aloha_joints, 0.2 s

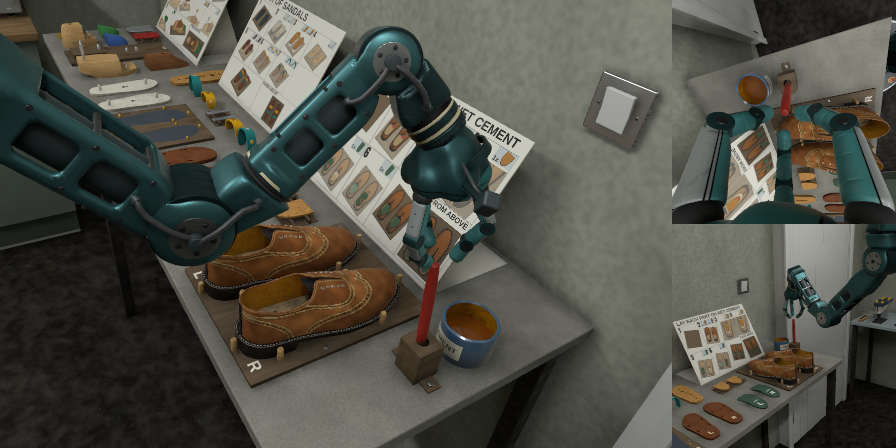R joints 31 38 98 -23 -94 -158, 504 -319 1120, 5 -10 -99, -44 89 -11, 29, tips 0 -24 152, 20 11 153, -20 11 153. Torso joints 790. Base. Camera 1 -524 1521, 66 47 -59, 63 -77 9
[0.547, 0.667, 1.702, -0.399, -1.639, -2.757, 0.20, 0.000, -0.024, 0.152, 0.020, 0.011, 0.153, -0.020, 0.011, 0.153, 0.790, 0.000, 0.000, 0.000]

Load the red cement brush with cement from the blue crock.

[0.521, 0.638, 1.605, -0.457, -1.559, -2.725, 0.20, 0.000, -0.023, 0.152, 0.020, 0.012, 0.153, -0.020, 0.012, 0.153, 0.790, 0.000, 0.000, 0.000]
